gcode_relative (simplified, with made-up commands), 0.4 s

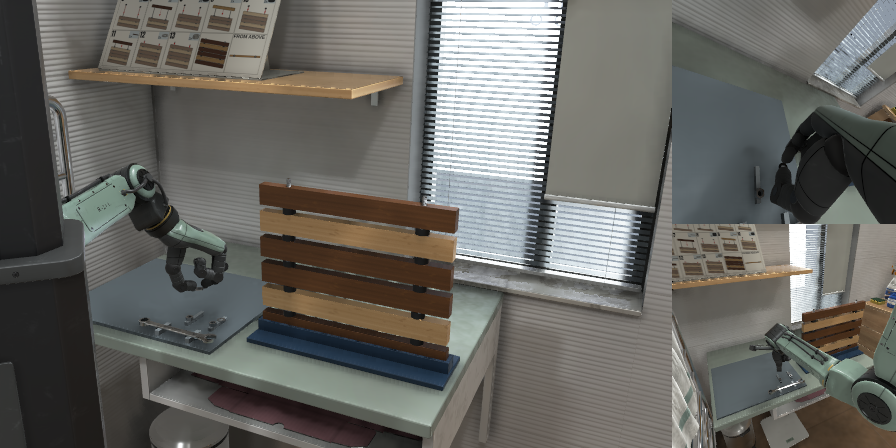R 447 -312 813, 0 0 -100, 22 -98 1, 1, tips 22 41 129, 24 70 131, 8 54 77, -14 51 69. Base. Camera -745 -152 1342, 89 -33 -31, -34 -94 1

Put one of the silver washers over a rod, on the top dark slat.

G91 G1 X-64.6 Y-11.4 Z66.7 A0.0 B-0.1 C3.3 S0.2
